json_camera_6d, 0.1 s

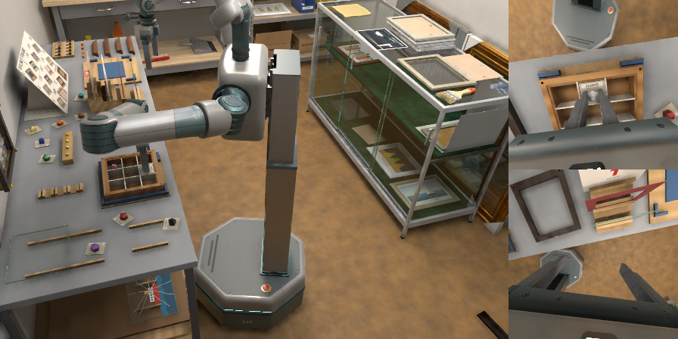R -461 -497 2094, -2 78 63, 5 -62 78, 128. L -425 -13 1808, -2 78 62, 30 60 -74, 24. Base. Camera 1190, 2 -78 -63
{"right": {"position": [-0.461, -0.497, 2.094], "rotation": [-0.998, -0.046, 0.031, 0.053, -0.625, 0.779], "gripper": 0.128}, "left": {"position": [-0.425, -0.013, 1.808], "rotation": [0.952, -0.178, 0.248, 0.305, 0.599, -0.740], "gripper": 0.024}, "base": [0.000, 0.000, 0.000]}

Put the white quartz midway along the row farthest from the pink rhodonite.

{"right": {"position": [-0.461, -0.497, 2.093], "rotation": [-0.998, -0.047, 0.030, 0.053, -0.625, 0.779], "gripper": 0.128}, "left": {"position": [-0.425, -0.008, 1.813], "rotation": [0.952, -0.178, 0.250, 0.307, 0.600, -0.739], "gripper": 0.000}, "base": [0.000, 0.000, 0.000]}
